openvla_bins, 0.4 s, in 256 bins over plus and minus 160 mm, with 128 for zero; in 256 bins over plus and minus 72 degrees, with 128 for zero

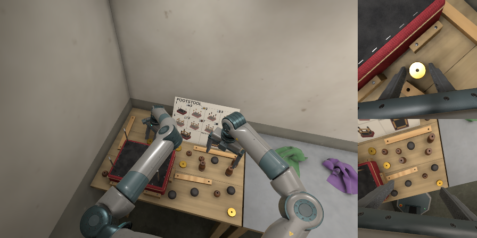R 199 182 952, -3 65 76, 80 47 -37, 128. L -197 150 1381, -27 77 58, -67 -58 46, 63. Base. Camera 1176, 3 -64 -76

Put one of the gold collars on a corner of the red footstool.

128 128 128 128 128 128 255 128 128 128 128 128 128 55 128 128 128
